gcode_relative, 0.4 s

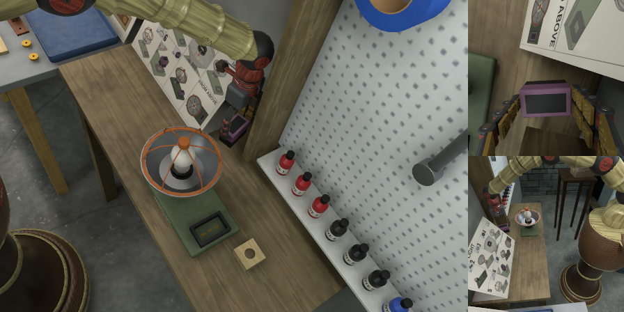R 798 102 1011, 0 0 -100, 79 61 0, 77. Base. Camera 514 -492 1896, 25 47 -85, 96 -22 15

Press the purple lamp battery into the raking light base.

G91 G1 X-36.7 Y-19.6 Z103.4 A0.2 B0.0 C-4.2 S65.8
